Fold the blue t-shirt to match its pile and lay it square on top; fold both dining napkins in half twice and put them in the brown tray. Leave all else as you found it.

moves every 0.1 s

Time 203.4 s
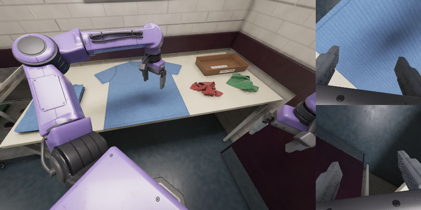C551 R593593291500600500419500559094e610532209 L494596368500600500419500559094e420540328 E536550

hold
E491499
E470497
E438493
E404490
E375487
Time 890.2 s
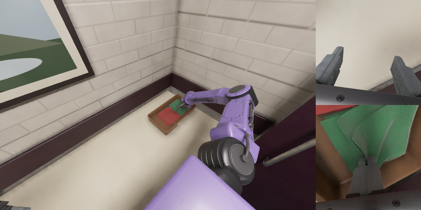C546 R555678423498587549433463564002e583577337 L382627253500600500400500503080e391538177 E457546

hold
R502502498501500501500
R504504496502500502500
R505505495502500502500
R505505495502500503500
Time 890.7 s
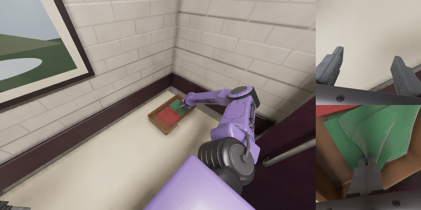C546 R556679421497586551434460564002e585578335 L382627253500600500400500503080e391538177 E457546

R505505495502500503500
R506505495503500503500
R505505495503500502500
R505505495502500502500
hold
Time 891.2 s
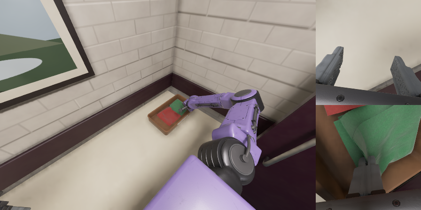C546 R558682419494584554436455562002e588580332 L382627253500600500400500503080e391538177 E457546

hold
R500500500
hold
hold
R500500500501500500526
hold
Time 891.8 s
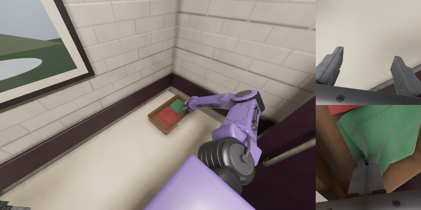C546 R559682419493584554436455562018e589580332 L382627253500600500400500503080e391538177 E457546

hold
hold
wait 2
R501489496499500499500
R501478491497500498500
R499470488496500497500
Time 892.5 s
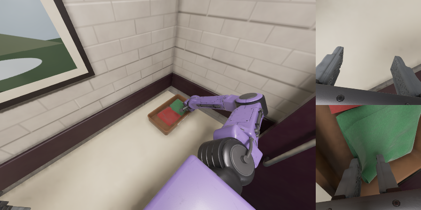C546 R559679417494584553435456562028e593582328 L382627253500600500400500503080e391538177 E457546

R498469487496500496500
R497470487496500495500
R495471487495500495500
R493473485495500495500
R492473484495500495500
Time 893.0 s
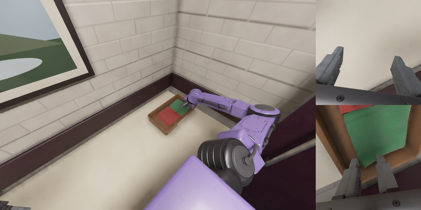C546 R557665411500588547432465565028e600587319 L382627253500600500400500503080e391538177 E457546

R492473483495500494500
R492473484495500495500
R491474484495499495500
R490474483495498496500
R491474482494497497500
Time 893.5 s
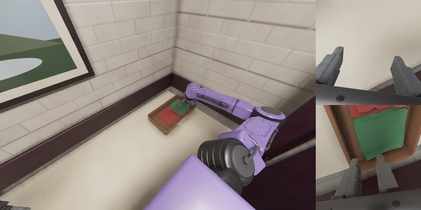C546 R553652404506591541429475566028e601588316 L382627253500600500400500503080e391538177 E457546

R491474482494496498500
R491474482493495498500
R491474481493494498500
R491475481493494498500
R491475480493495498500
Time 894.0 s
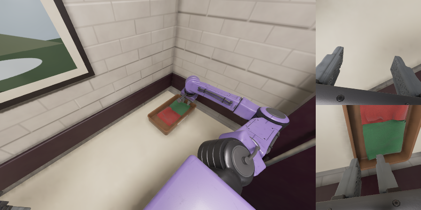C546 R549640395506595532423484562028e602587315 L382627253500600500400500503080e391538177 E457546

R491475480493495498500
R491477481494495498500
R493485487
R496494494498498499500
R499499499
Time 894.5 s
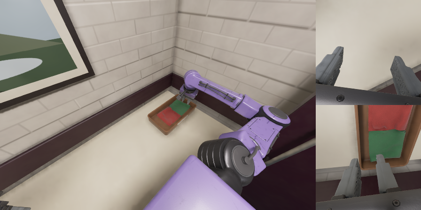C546 R546631388507596526419491558028e602586316 L382627253500600500400500503080e391538177 E457546

R500500500499500500500
hold
R500500500
R498499498500499500540
R489496489499494500540
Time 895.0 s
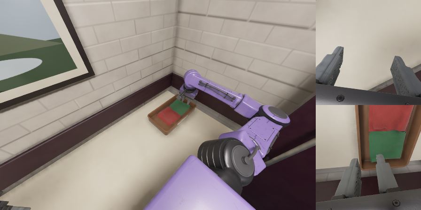C546 R546631388507597525419491558031e602586316 L382627253500600500400500503080e391538177 E457546

R478491479497489501540
R471487472496485502531
R469486470496483502500
R469486469496483501500
R469487470495483501500
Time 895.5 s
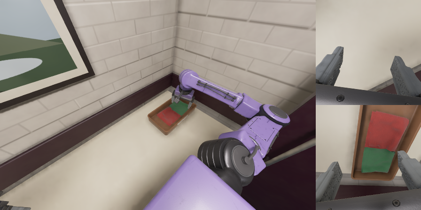C546 R534626376500598521408492539094e602585317 L382627253500600500400500503080e391538177 E457546

R469487470495484502500
R469487470495484502500
R469486470496484502500
R471487471496484501500
R480492480497489501500
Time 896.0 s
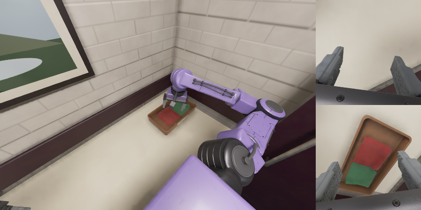C546 R520620362494599513401492514094e598582322 L382627253500600500400500503080e391538177 E457546

R491496491
hold
hold
hold
E501501
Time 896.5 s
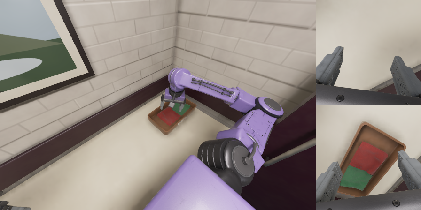C546 R517619360493599511401491510094e598581322 L382626253500600500400500503080e391538177 E457546

E513501
E535501
R500500500 E565502
E596503
E624504
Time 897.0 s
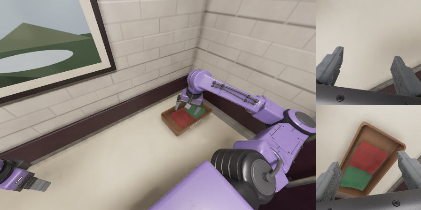C547 R545619353495599513405491531094e615581299 L389626278500600500403500524080e382538202 E470546

E646504
E662505
E669505
E669505
E660505
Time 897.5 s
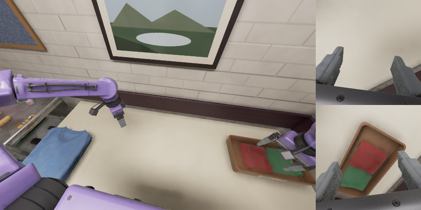C548 R619618281506599512459491591094e627581193 L459626344500600500452500588080e397537298 E517548

E643504
E620504
E591503
E558502
hold
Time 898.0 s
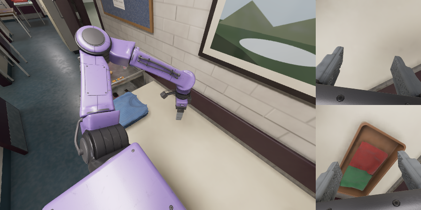C549 R626618207512599507516491598094e584580129 L527626348500600500509500600080e451537344 E550549

hold
hold
hold
hold
hold
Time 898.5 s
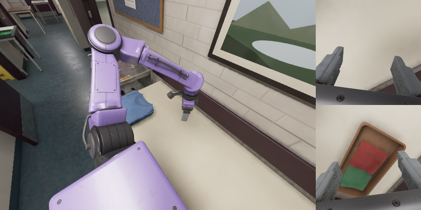C549 R624618198512599506523491597094e577580123 L535626346500600500516500599080e459537347 E554549

hold
hold
hold
hold
hold
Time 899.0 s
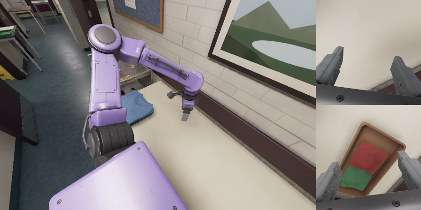C549 R624618198512599506523491597094e577580123 L535626346500600500516500599080e459537347 E554549

done
